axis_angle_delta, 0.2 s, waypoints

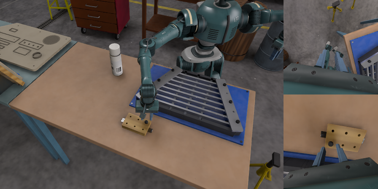R 514 -548 69, 0 0 -100, -20 -98 0, 34. L 325 246 208, 0 0 -100, 38 -92 0, 28. Base. Camera 1094 -680 936, -65 12 -75, 18 98 0

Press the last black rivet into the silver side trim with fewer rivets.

right position: 0.0 -0.1 -2.1
left position: 0.0 0.0 0.0
base: 0.0 0.0 0.0
